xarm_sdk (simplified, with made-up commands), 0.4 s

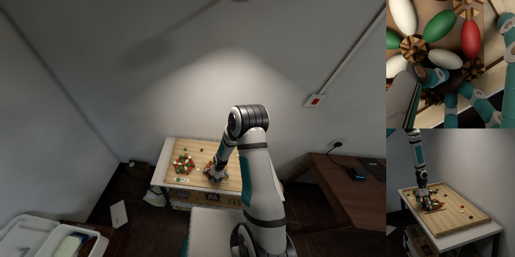R 441 77 37, 0 0 -100, -100 7 0, 18, tips 0 -17 146, 89 -29 145, 10 13 147, -10 14 146, -89 -29 145. Base. Camera 23 196 954, 70 7 -71, 10 -99 0
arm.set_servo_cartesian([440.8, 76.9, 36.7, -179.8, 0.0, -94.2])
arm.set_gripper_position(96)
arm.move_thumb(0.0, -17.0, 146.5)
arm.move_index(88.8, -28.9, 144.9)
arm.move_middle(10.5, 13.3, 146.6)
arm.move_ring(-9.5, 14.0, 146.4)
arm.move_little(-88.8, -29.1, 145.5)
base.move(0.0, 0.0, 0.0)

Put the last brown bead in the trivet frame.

arm.set_servo_cartesian([440.9, 77.0, 45.8, -179.8, 0.0, -94.2])
arm.set_gripper_position(112)
arm.move_thumb(0.0, -18.0, 146.5)
arm.move_index(89.6, -29.2, 145.6)
arm.move_middle(11.7, 14.9, 146.6)
arm.move_ring(-10.9, 14.8, 146.5)
arm.move_little(-88.7, -29.1, 145.6)
